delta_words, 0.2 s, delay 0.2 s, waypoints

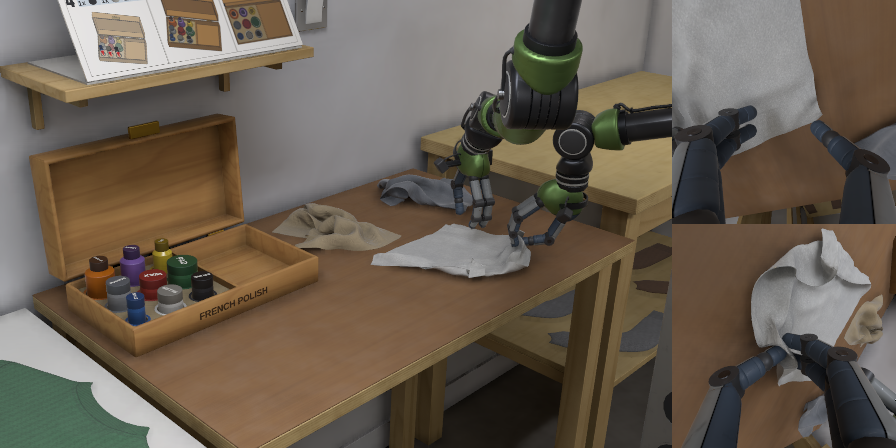R 360 672 1525, -61 79 11, -79 -61 0, 0, tips 0 -5 142, 12 6 144, -12 6 144. L 277 661 1629, 1 100 -2, -34 2 94, 59, tips 0 39 146, 12 -38 147, -12 -38 147. Base. Camera 1527, 0 39 92, 100 -1 0

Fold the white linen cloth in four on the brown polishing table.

R right 0 tipaway 0t500520488i500483491m500483491 L right 1 down 30 open 1t500500500i500499500m500500500 B500500500
